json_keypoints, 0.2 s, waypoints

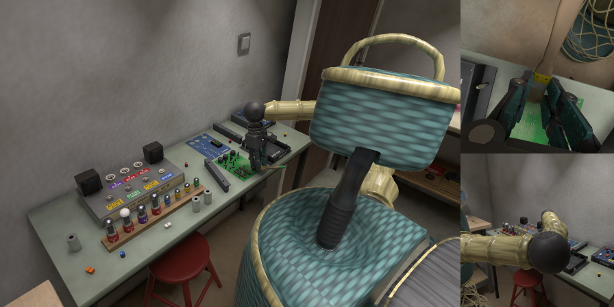R 550 -303 43, -22 -4 -98, -17 99 0, 24. Base. Camera -89 347 741, 64 -50 -59, -59 -81 5
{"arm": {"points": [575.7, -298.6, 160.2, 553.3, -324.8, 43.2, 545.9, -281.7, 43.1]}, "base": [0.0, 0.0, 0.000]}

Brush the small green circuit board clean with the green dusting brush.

{"arm": {"points": [595.9, -297.3, 158.5, 571.4, -319.1, 41.8, 565.5, -285.0, 41.8]}}
